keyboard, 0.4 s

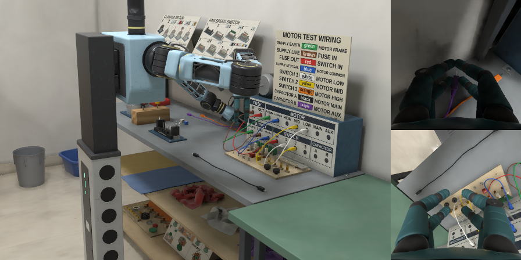R 172 428 1676, 0 100 0, 5 0 100, 20, tips 18 -18 131, 19 18 131, -19 18 131, -19 -18 131. L 258 597 2236, 86 50 -1, -1 0 -100, 0, tips 18 5 131, 19 -8 131, -19 -12 130, -19 13 130. Base. Camera 1437, 0 27 96, 100 -1 0

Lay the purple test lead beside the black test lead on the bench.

R> a15 f8 w24 e12 x1 L> a23 r2 s17 j1 index 0 -1 0
